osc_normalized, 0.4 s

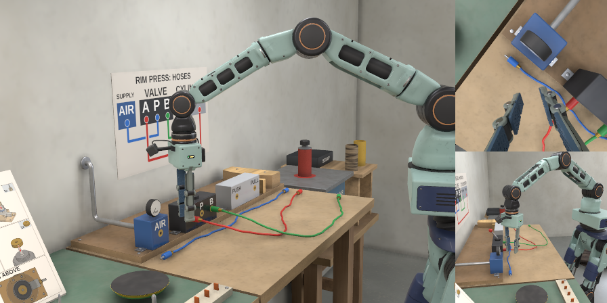R 650 146 108, 1 0 -100, 66 -75 1, 34. Base. Camera 155 1370 511, 29 -94 -19, -96 -29 -2

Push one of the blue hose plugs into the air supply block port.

[0.008, 0.255, -0.056, -0.008, -0.003, 0.662, 0.51, 0.000, 0.000, 0.000]
